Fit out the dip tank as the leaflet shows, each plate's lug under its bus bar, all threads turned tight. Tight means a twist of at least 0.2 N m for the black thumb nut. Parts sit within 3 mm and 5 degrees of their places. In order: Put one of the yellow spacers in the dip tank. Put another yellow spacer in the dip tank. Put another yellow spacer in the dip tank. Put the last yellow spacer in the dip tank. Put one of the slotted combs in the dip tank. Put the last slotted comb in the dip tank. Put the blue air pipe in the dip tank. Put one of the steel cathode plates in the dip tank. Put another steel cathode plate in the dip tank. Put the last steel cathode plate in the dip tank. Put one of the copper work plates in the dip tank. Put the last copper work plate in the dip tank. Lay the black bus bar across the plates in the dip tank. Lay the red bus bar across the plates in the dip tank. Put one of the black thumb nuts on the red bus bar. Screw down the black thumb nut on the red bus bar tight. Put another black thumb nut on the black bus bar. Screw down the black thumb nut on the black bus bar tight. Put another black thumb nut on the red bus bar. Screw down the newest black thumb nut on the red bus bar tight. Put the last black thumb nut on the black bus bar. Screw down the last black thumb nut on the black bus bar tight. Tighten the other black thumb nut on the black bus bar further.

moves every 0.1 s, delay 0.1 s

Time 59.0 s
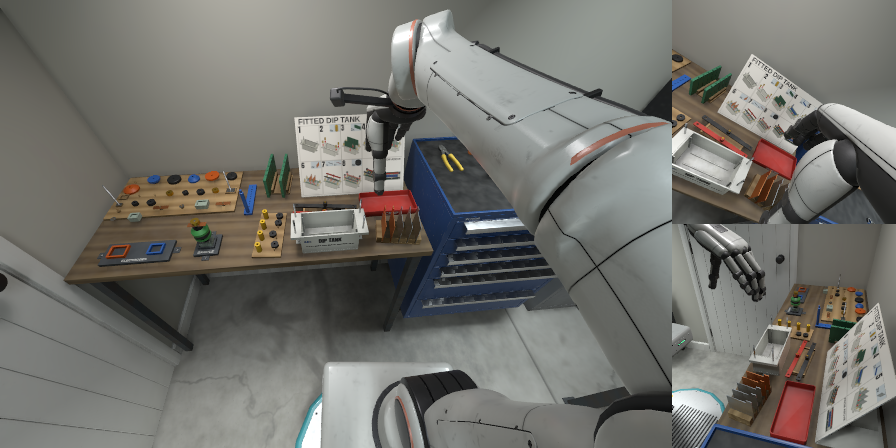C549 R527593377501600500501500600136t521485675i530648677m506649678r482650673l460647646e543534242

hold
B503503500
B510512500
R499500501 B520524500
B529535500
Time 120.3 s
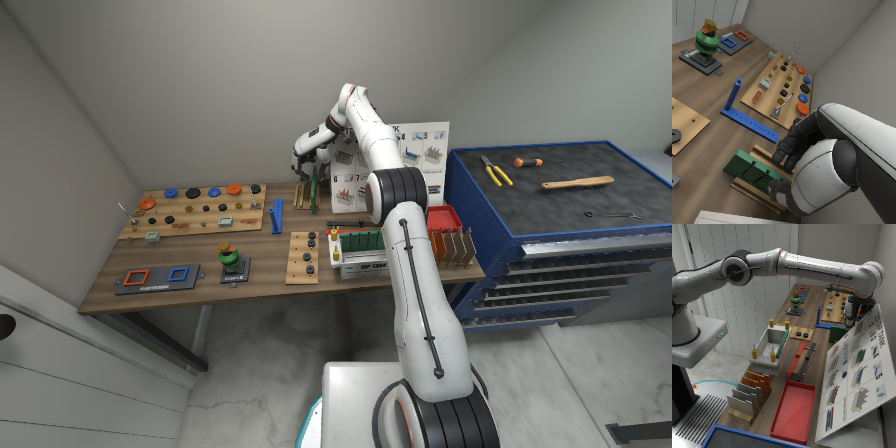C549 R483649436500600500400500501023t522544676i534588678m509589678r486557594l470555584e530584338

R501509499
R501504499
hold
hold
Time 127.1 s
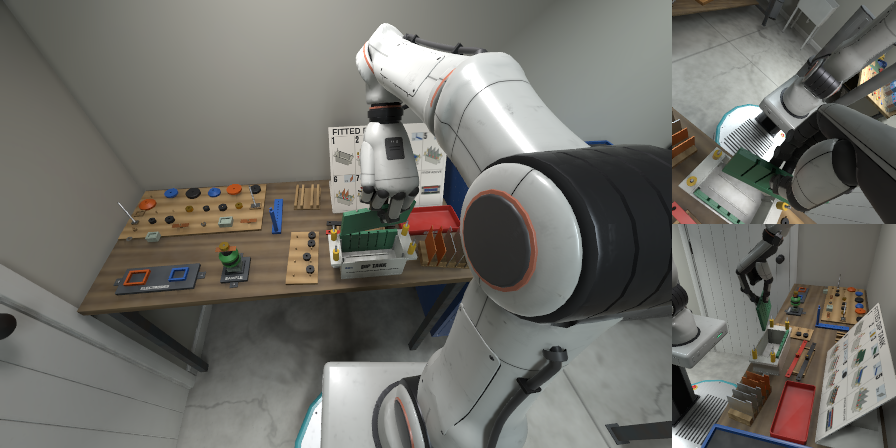C549 R532610356494599515514516402005t521551676i535575678m509578678r486561579l469559572e539534277

R502543499489505500500
R501534500492501500500
R501521500495500500500
R500509499
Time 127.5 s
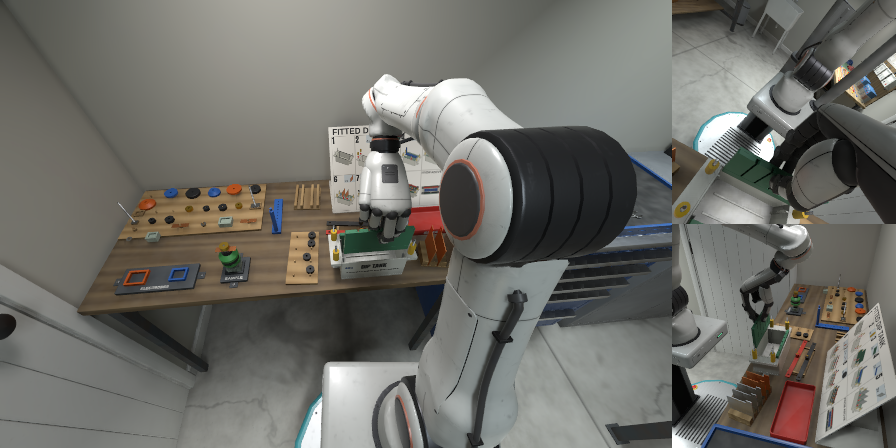C549 R534628355497600500504500400005t521551676i535575678m509578678r486561579l469559572e538537288

hold
hold
hold
R500501499501501502500
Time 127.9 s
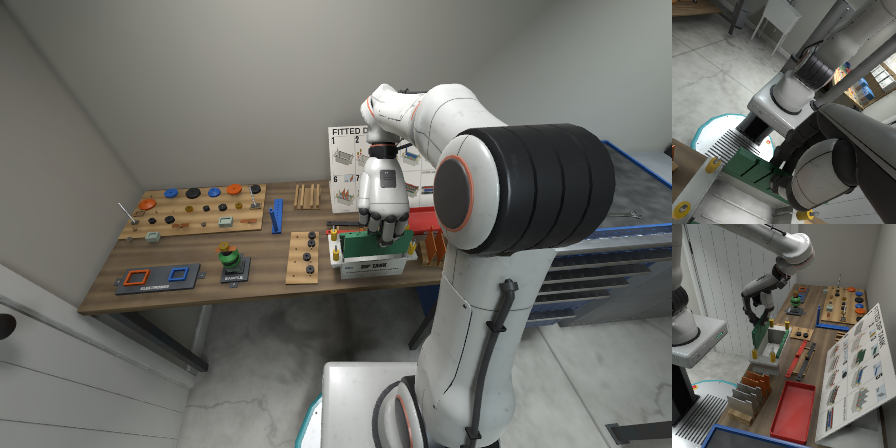C549 R534630355496600498504498400005t521551676i535575678m509578678r486561579l469559572e538538291

R500504498501502502500
R500505498
R500505498500500501500
R501505499t507531488i494482492
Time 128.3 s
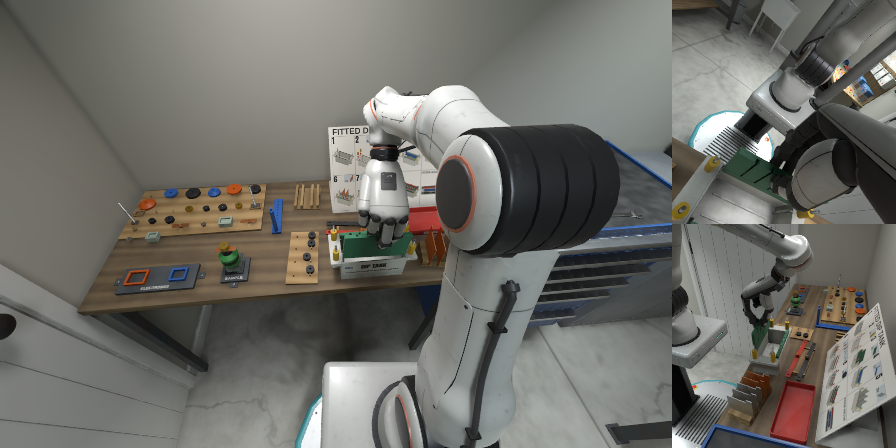C549 R533632355495600499502499400005t521551676i535575678m509578678r486561579l469559572e538538290

R501504499
R502502499
R504501499
R504502499
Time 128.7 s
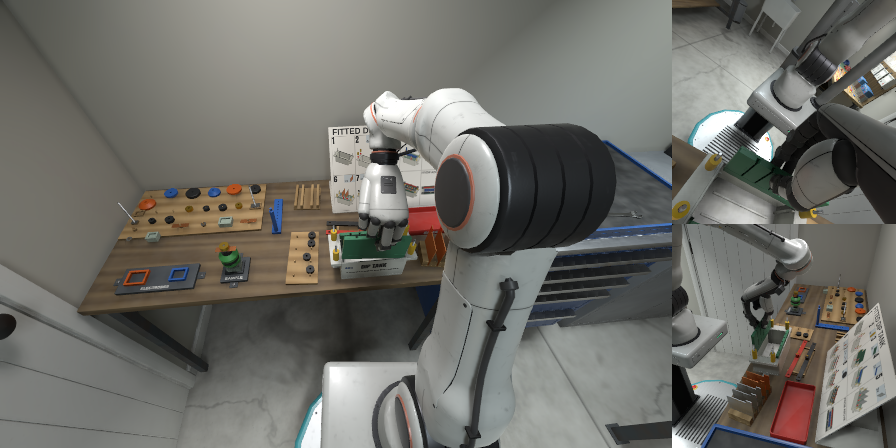C549 R534634354494600499502499400005t521551676i533576678m509577678r486561579l469559572e538538291

R501503498
R499505498500500499500
R498507498500500498500
R497507499500500498500
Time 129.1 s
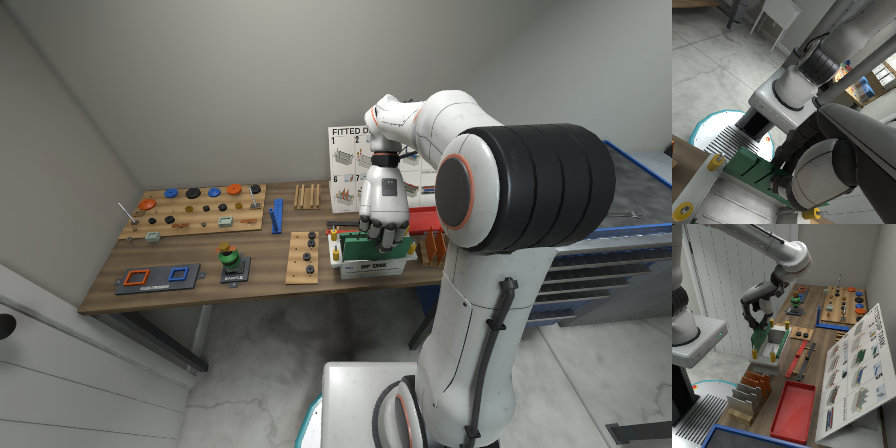C549 R534636354495600499502499400005t521551676i533576678m509577678r486561579l469559572e538538291

R497506499501500498500
R498503498
hold
R500499499500501500500
